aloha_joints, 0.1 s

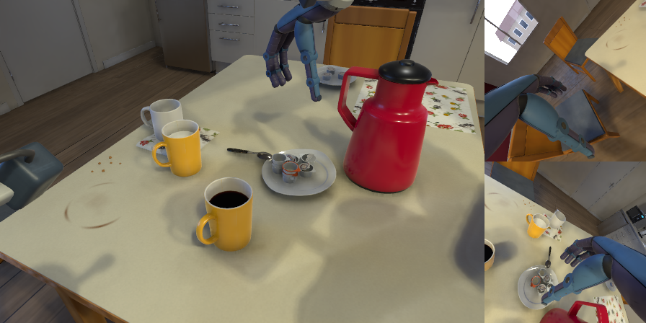R joints 140 56 -123 118 77 -77 87, 694 -315 244, -5 5 -100, 89 -45 -7, 78, tips 15 -8 145, 23 85 142, 6 85 142, -10 86 137. L joints 78 45 -47 111 54 -98 48, 761 247 235, 0 0 -100, -100 0 0, 116, tips 15 27 139, 23 -111 142, 6 -111 142, -10 -112 137. Torso joints 231. Camera 526 226 480, 37 -72 -59, -90 -44 -2
[1.364, 0.788, -0.828, 1.934, 0.937, -1.709, 0.839, 1.00, 0.015, 0.027, 0.139, 0.023, -0.111, 0.142, 0.006, -0.111, 0.142, -0.010, -0.112, 0.137, 2.442, 0.972, -2.151, 2.053, 1.342, -1.346, 1.526, 0.67, 0.015, -0.008, 0.145, 0.023, 0.085, 0.142, 0.006, 0.085, 0.142, -0.010, 0.086, 0.137, 0.231]

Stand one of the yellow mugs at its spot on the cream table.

[1.364, 0.788, -0.827, 1.934, 0.937, -1.709, 0.839, 1.00, 0.015, 0.027, 0.139, 0.023, -0.111, 0.142, 0.006, -0.111, 0.142, -0.010, -0.112, 0.137, 2.399, 0.892, -2.160, 1.939, 1.363, -1.378, 1.632, 0.58, 0.015, -0.002, 0.143, 0.023, 0.082, 0.142, 0.006, 0.082, 0.142, -0.010, 0.083, 0.137, 0.231]
